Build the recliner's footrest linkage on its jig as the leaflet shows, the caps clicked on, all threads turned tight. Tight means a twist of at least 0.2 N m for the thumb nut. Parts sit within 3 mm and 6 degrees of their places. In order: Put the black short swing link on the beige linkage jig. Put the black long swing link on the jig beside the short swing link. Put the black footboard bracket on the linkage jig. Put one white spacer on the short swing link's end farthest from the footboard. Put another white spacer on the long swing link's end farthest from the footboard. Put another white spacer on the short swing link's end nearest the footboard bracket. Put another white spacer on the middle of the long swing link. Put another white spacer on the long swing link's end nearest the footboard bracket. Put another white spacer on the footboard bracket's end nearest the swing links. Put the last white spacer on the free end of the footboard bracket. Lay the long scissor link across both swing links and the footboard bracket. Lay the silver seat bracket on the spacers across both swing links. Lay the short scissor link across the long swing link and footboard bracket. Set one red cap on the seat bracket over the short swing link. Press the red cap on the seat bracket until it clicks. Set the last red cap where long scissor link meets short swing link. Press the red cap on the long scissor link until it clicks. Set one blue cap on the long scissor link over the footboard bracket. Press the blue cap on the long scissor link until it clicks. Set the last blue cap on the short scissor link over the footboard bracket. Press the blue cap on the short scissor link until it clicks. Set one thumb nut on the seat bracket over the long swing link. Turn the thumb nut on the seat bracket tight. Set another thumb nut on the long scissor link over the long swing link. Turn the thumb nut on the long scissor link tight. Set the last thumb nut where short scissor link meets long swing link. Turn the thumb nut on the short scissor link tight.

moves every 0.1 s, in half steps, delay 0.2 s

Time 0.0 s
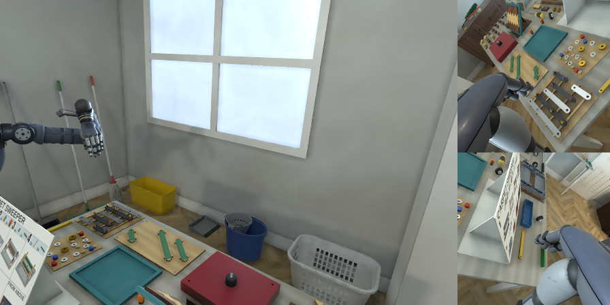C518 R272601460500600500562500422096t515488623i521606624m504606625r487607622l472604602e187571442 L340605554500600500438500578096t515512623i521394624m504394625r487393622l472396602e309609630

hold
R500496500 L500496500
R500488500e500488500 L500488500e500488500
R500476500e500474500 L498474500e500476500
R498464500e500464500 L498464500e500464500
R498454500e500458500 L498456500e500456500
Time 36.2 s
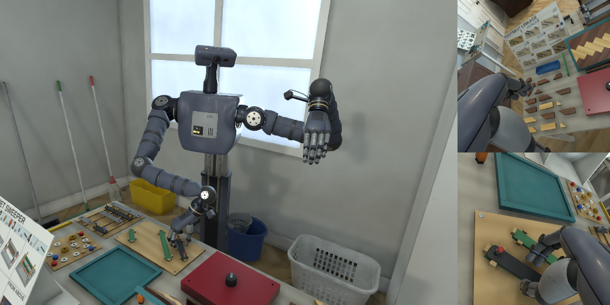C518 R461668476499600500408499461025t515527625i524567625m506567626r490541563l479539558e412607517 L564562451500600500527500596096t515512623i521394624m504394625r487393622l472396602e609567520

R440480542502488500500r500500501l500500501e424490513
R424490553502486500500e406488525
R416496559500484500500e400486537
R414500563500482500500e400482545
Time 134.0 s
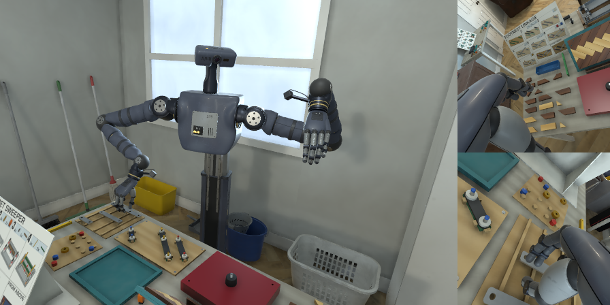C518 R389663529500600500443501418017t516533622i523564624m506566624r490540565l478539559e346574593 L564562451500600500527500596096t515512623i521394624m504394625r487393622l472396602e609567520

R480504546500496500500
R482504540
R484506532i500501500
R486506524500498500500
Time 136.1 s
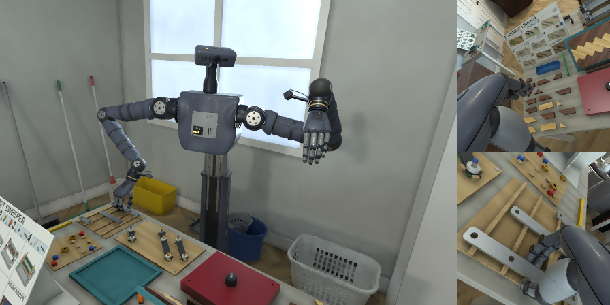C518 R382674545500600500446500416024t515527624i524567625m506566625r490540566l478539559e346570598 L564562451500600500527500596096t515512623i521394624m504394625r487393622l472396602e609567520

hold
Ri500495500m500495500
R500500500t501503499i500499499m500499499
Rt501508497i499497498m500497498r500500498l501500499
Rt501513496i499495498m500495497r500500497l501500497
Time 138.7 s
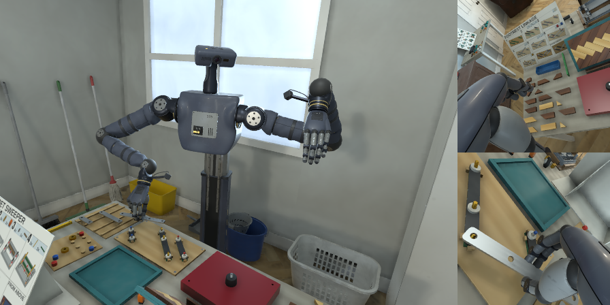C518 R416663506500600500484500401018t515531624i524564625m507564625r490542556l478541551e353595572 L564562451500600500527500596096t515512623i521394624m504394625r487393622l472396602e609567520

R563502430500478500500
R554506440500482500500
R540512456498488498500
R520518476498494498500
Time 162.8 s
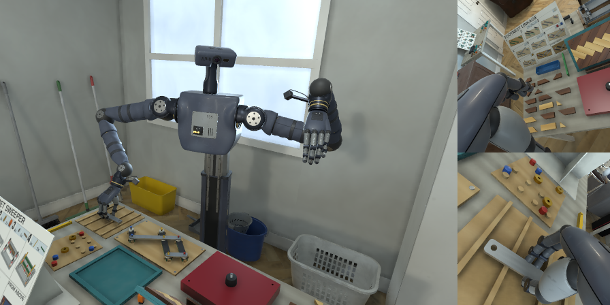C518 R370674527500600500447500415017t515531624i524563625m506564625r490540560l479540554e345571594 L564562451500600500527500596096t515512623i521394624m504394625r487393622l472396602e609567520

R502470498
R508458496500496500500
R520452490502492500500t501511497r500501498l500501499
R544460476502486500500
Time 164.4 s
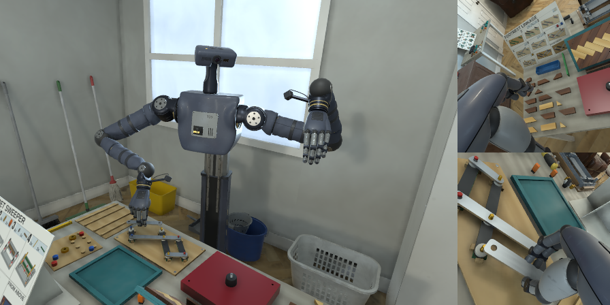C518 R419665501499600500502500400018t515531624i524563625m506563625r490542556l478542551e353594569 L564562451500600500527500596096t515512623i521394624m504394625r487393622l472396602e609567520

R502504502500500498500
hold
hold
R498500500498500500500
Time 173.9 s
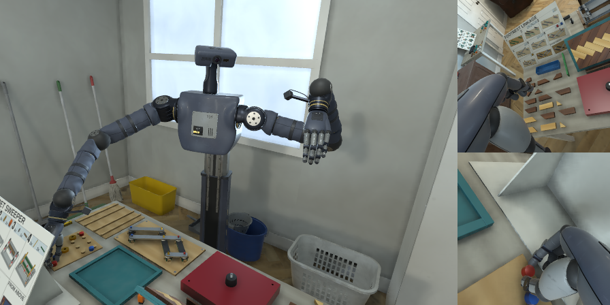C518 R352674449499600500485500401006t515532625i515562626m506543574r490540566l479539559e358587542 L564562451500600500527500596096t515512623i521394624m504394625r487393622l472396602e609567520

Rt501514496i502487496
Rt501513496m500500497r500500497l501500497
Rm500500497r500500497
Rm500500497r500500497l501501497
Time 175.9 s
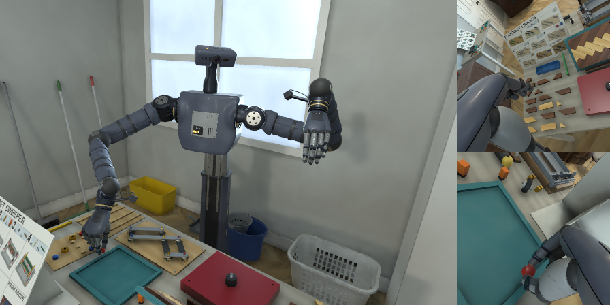C518 R403662455499600500489500401004t515533624i516561625m506545563r490542556l478542551e360591542 L564562451500600500527500596096t515512623i521394624m504394625r487393622l472396602e609567520

R610500515500496500500e540526464
R610500513e548528462
R610502513e554530462
R610502515500498500500e560530462
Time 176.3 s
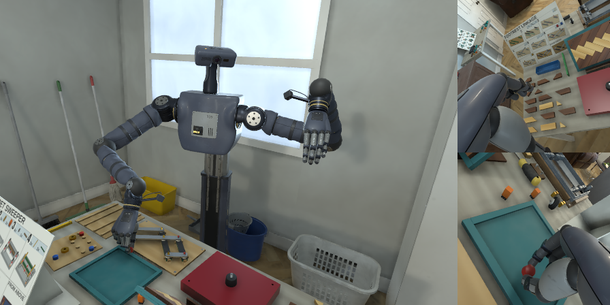C518 R424663457499600500491500400004t515533624i516561625m506545563r490542556l478542551e370597535 L564562451500600500527500596096t515512623i521394624m504394625r487393622l472396602e609567520

R610500515500496500500e564528464
R608500513e570526467
R602502513500498500500e570524469
R590504511500498500500e564520474
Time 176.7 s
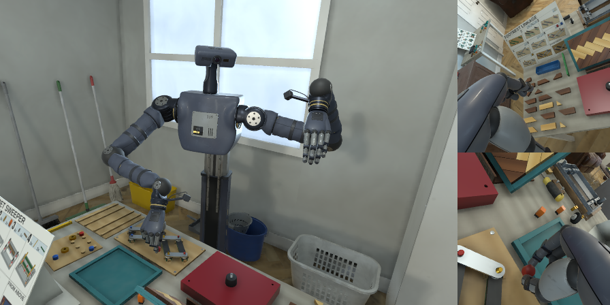C518 R451663461499600500492500400004t515533624i516561625m506545563r490542556l478542551e384603527 L564562451500600500527500596096t515512623i521394624m504394625r487393622l472396602e609567520

R564508508500498500500
R540510504
R518508502
hold
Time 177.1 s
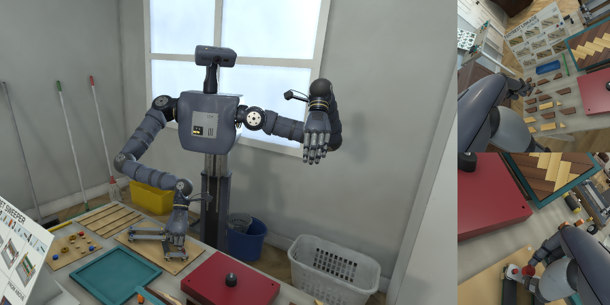C518 R466664462499600500494500400004t515533624i516561625m506545563r490542556l478542551e395607523 L565562451500600500527500596096t515512623i521394624m504394625r487393622l472396602e609567520

hold
hold
R498504502
R498506502500500498500
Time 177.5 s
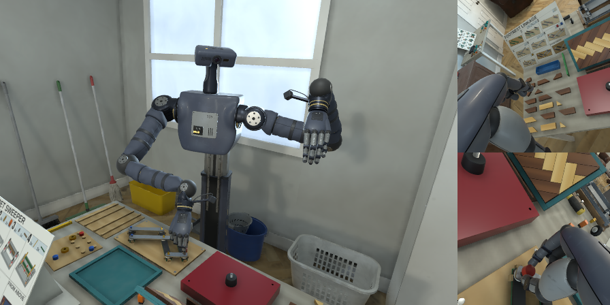C518 R467665463499600500494500400004t515533624i516561625m506545563r490542556l478542551e396607523 L564562451500600500527500596096t515512623i521394624m504394625r487393622l472396602e609567520

R498508500
R498506500
R500506500
R500506500
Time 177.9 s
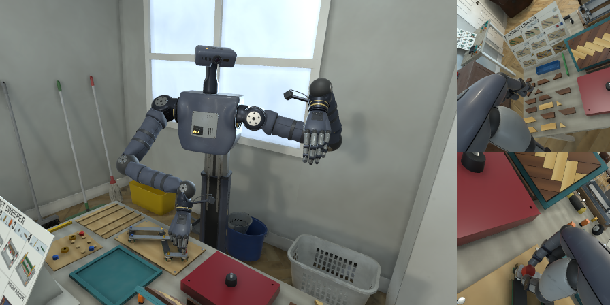C518 R466666463500600500494500400004t515533624i516561625m506545563r490542556l478542551e395608524 L564562451500600500527500596096t515512623i521394624m504394625r487393622l472396602e609567520

R500504500
hold
hold
R500504500t501510497i501490497r500501500
R500506500t501507498i501493498
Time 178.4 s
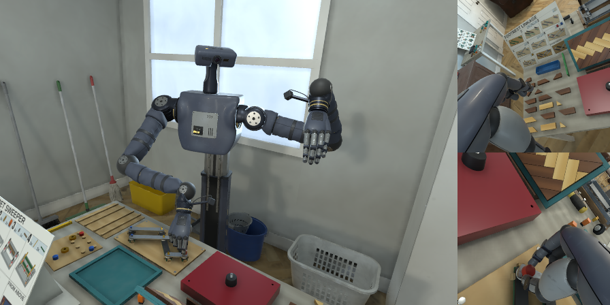C518 R466667463500600500494500400004t515533624i516561625m506545563r490542556l478542551e396608524 L564562451500600500527500596096t515512623i521394624m504394625r487393622l472396602e609567520

Rt500503499i500497499
Rt500499500i500501500r500499500
Rt500498500i500502500
Rt500497500i500503500
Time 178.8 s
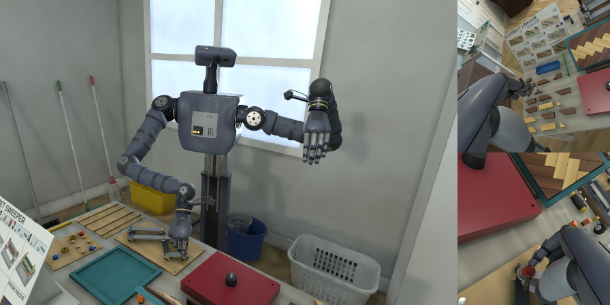C518 R466668463500600500494500400006t515532624i515562625m506545563r490543556l478542551e396609524 L564562451500600500527500596096t515512623i521394624m504394625r487393622l472396602e609567520

hold
Ri500501500m500500501r500500501l500500501
Rt500499500m500498504r500500503l500498503
R500498500t500499500i500501500m500497505r500499503l501497504
R500486500m500499507r500499507l500499504
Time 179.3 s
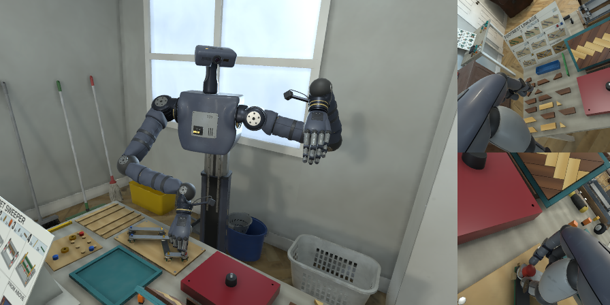C518 R466668463500600500494500400010t515530624i515565625m506545564r490542557l478542551e396609524 L564562451500600500527500596096t515512623i521394624m504394625r487393622l472396602e609567520

R498474498t500503500i500496500m500501508r500499507l501499506
R498478498t500504500
R500490500i500495500
Rt500503500i500495500l500500501
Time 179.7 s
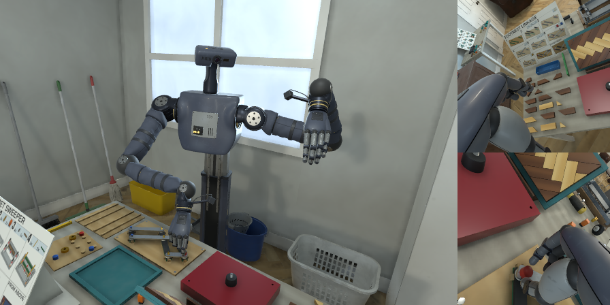C518 R466665462500600500494500400008t515530624i516564625m507543573r490540564l479539558e395608524 L564562451500600500527500596096t515512623i521394624m504394625r487393622l472396602e609567520

R500500500t500503500i500495500
R500502500t500503500
R500504500t500503500i500498500
R500506500t500504499i501494498m500500499
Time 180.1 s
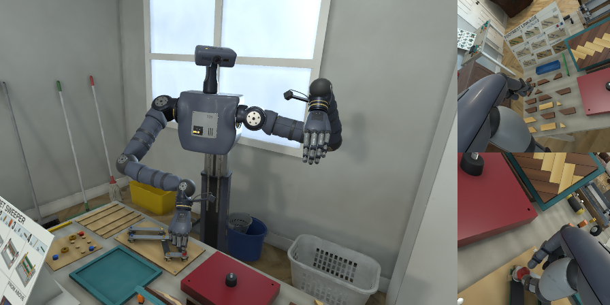C518 R466664462500600500494500400001t515534624i516557626m507544574r490540566l479539559e395608524 L564562451500600500527500596096t515512623i521394624m504394625r487393622l472396602e609567520

R500506500t500501500i500499500m499500500
R500510500t500504499i501495499m500500499
R500514502t500504499i501495499m500500497r500500498l500501498
R500516502t500506498i501493497r500500497
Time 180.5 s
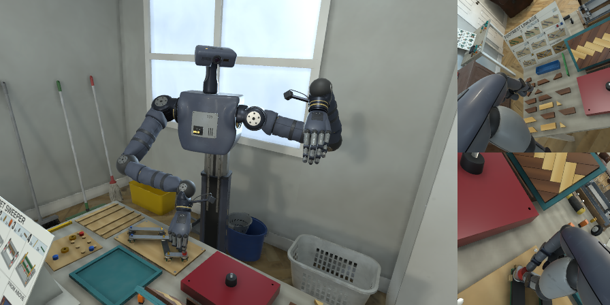C518 R466666462500600500494500400000t515538624i516554625m506544574r490540566l479539559e395608524 L564562451500600500527500596096t515512623i521394624m504394625r487393622l472396602e609567520

R498518502t501507498i501492497m500500497l501500497e502500498
Rt501505499i501495498m500500497r500500497l501500498
Rt501504499m500500497r500500497l501500498
Rm500500497l500500498
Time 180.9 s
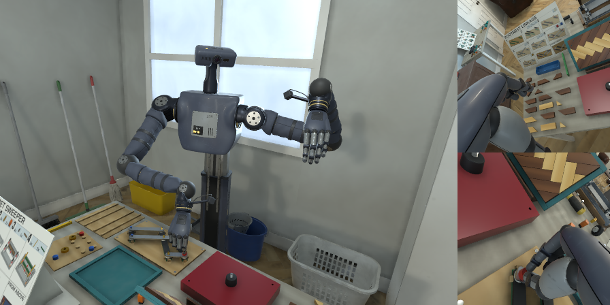C518 R466666462500600499494499400000t515538623i517553625m506544570r490540562l479539556e395608523 L564562451500600500527500596096t515512623i521394624m504394625r487393622l472396602e609567520

Rt501503499i501496499m500500497r500500497l500500498
hold
R500508504t500502500i500499500m500500501r499500500l500500501
R500502504t500497500i499504500m500501503r500500502
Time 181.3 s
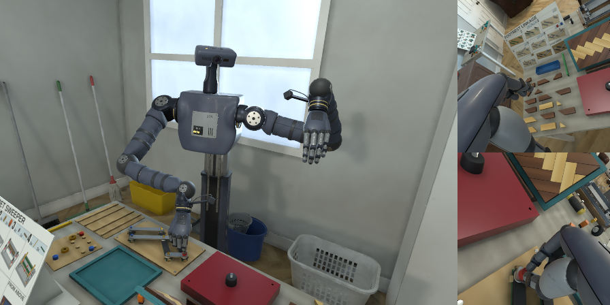C518 R466666462500600499494499400000t515538623i517553625m506544566r491540559l479540554e395608523 L564562451500600500527500596096t515512623i521394624m504394625r487393622l472396602e609567520

R500498502t500490501i499511500m500500505r500500506l500499505
R498494502t500489501i499512500m500500504r500500505
R498492500i499511501r500500504
R500494500t500497500i499504500m500500502l500500501
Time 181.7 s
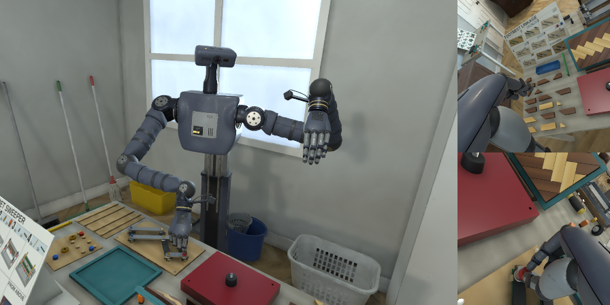C518 R466666462500600500494500400004t515533624i516560625m506544571r490540563l479539557e395607523 L564562451500600500527500596096t515512623i521394624m504394625r487393622l472396602e609567520

R500500500
R500506500i500499500m500500502
R500512500
R500514500
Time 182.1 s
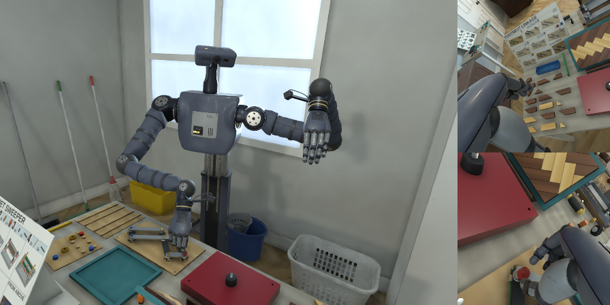C518 R466665462500600500494500400012t515528624i515566625m507544573r490540566l479539559e395607523 L564562451500600500527500596096t515512623i521394624m504394625r487393622l472396602e609567520

R500512500
R500510500
hold
hold
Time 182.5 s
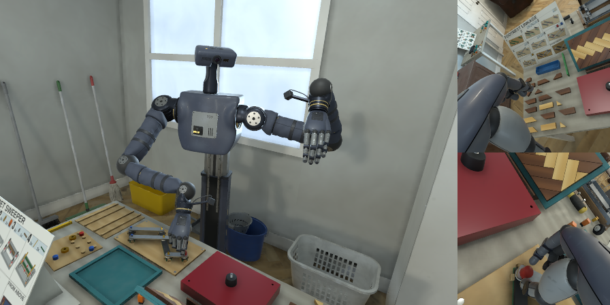C518 R466668462500600500494500400012t515528624i515566625m507544574r490540566l479539559e396608524 L564562451500600500527500596096t515512623i521394624m504394625r487393622l472396602e609567520

Rt500504500i500496500m500499500
Ri500495500
Rt500504500i500495500
Rt500504500i501495500
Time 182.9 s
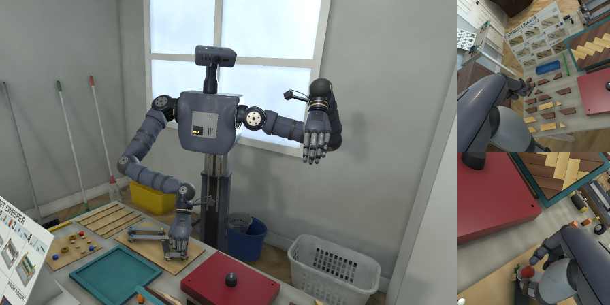C518 R466668462500600500494500400008t515530624i515563626m507543574r490540566l479539559e396608524 L564562451500600500527500596096t515512623i521394624m504394625r487393622l472396602e609567520

Rt500501500i500498500
Rt500505498i501494498m500500499r500500499
Rt501510497i502489496m500500497r500500497l501501498
Rt501513496i502487495
R500500502i502488496m500500497r500500497l501501497
Rt501513496m500500497r500500497
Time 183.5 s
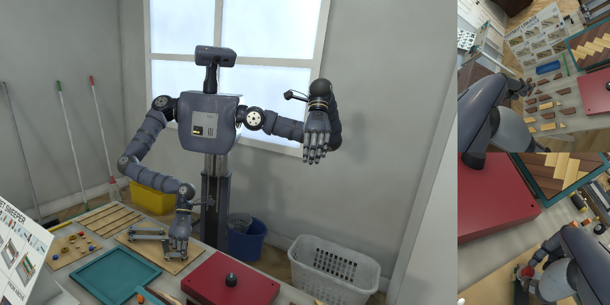C518 R466668462500600500494500400005t515532624i516560625m507543572r490540563l479539558e396608524 L564562451500600500527500596096t515512623i521394624m504394625r487393622l472396602e609567520

Rm500500497l500500498
Rm500500497r500500497l500500498
hold
Rm500500497r500501497l500501498
R500496500
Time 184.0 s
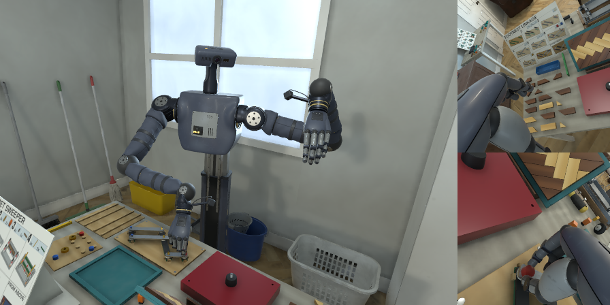C518 R466668462500600500494500400004t515532624i516560625m507543567r491540559l479540554e396609524 L564562451500600500527500596096t515512623i521394624m504394625r487393622l472396602e609567520

R500494500t501512497m500500497r499501498l500501498
hold
hold
Rm500501499r500501499l500501499
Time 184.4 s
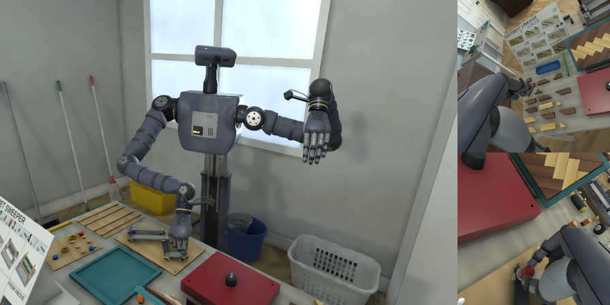C518 R466668462500600500494500400005t515532624i516560625m507544564r490541557l479541552e396608524 L564562451500600500527500596096t515512623i521394624m504394625r487393622l472396602e609567520

hold
Rt502516495i502484494r500502500
R500500500t503527489i504474488m500500501
R500502500t503525490i504476489r500501500
Rt501508498i501492498m499500500r500499500
Rt500498500i499501500m500500499
R500500502t500497500i499502500
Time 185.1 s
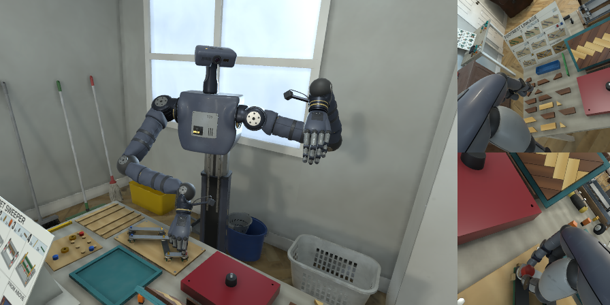C518 R466668462500600500494500400004t516533624i518560626m507544564r490543556l478542551e396608524 L564562451500600500527500596096t515512623i521394624m504394625r487393622l472396602e609567520

Rt500496500i499503499
Rt500497500
hold
Ri500501500
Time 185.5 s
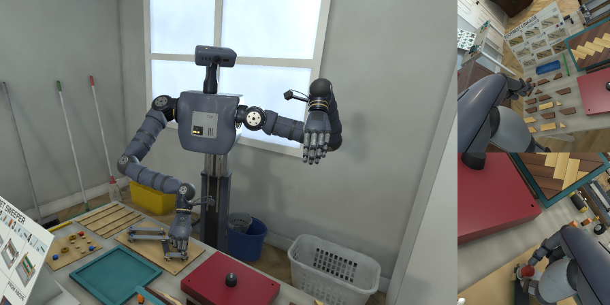C518 R466668463500600500494500400011t515528624i516564625m507544563r490542557l478542551e396609524 L564562451500600500527500596096t515512623i521394624m504394625r487393622l472396602e609567520

R498498500
R494488500m500499504r500499502l501498502
R486476504i500501500m500499507r500499504l500499503
R460474512m500499507l501498506e458484508
R432478519i499501500m500500503r500499506l500499505e436480522
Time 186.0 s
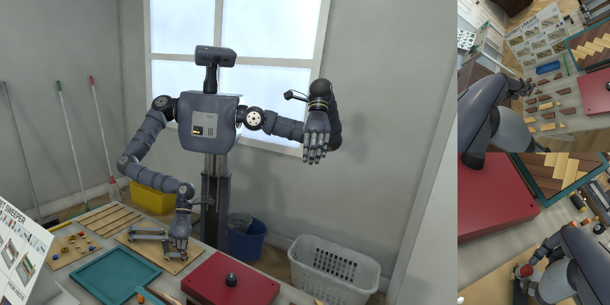C518 R465665463500600500494500400011t515528624i516565625m507543567r490541559l479541553e394608524 L564562451500600500527500596096t515512623i521394624m504394625r487393622l472396602e609567520

R410488525500502500500m499500502l500500503e422480539
R398496527m499500502r500500504l500500502e418478549
R396500529500502500500r500500502e420474555
R396500529500504500500m500500502e424470559
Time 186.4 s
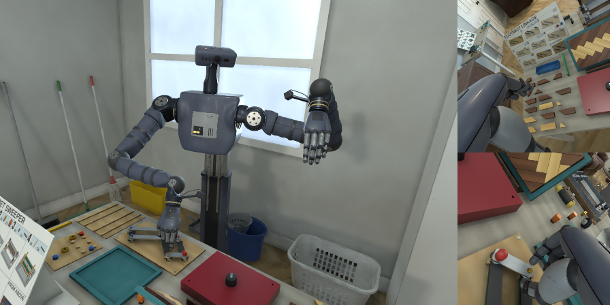C518 R450662467500600500493500400011t515528624i515566625m506543571r490540564l478540558e378603532 L564562451500600500527500596096t515512623i521394624m504394625r487393622l472396602e609567520

R396500529m500500502r500500501l500499501
R396500529502502500500
R396500529m500501502
R396500529500502500500e446456566
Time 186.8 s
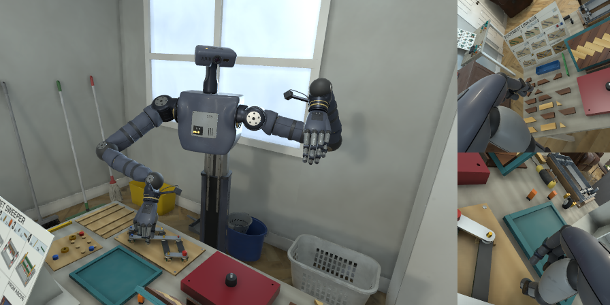C518 R426662473500600500491500400011t515528624i515566625m506543573r490540566l478539559e362596546 L564562451500600500527500596096t515512623i521394624m504394625r487393622l472396602e609567520

R396498527e450450564
R396498527500504500500
R396500529
R396500529
